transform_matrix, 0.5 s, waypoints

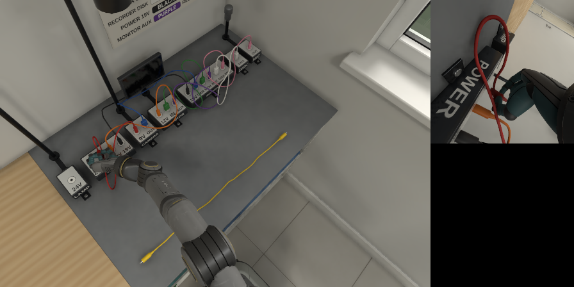R 771 -18 869, 92 -22 -32, 27 96 9, 2, tips 15 27 91, 15 46 93, 5 39 53. Base. Camera 288 -8 1655, 29 -34 -90, -70 -71 5
matrix: -0.290 0.265 0.920 0.771 0.172 0.960 -0.222 -0.018 -0.941 0.094 -0.324 0.869; gripper: 0.002; thumb: 0.015 0.027 0.091; index: 0.015 0.046 0.093; middle: 0.005 0.039 0.053
base: 0.000 0.000 0.000

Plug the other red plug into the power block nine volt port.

matrix: -0.290 0.265 0.920 0.770 0.174 0.960 -0.221 -0.019 -0.941 0.096 -0.325 0.862; gripper: 0.000; thumb: 0.016 0.041 0.085; index: 0.018 0.033 0.085
